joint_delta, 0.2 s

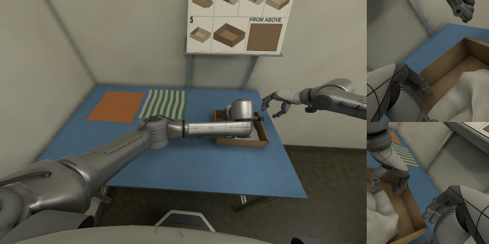R joints 51 84 -63 111 88 -32 -2, 630 -376 937, 7 6 -100, 76 64 9, 40, tips 14 23 134, 24 79 135, 7 79 135, -11 79 131. L joints 61 -2 -70 77 19 -87 82, 620 -207 848, 0 0 -100, -100 5 0, 44, tips 14 -21 134, 25 -81 135, 6 -81 135, -11 -81 132. Torso joints 722. Base. Head 5 50. Camera 133 3 1416, 64 6 -77, 9 -100 0

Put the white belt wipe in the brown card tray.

R500499500499501500499499t500501500i500500500m500500500r500500500 L500496501492498497506501t500500500m500500500r500500500 B500500500
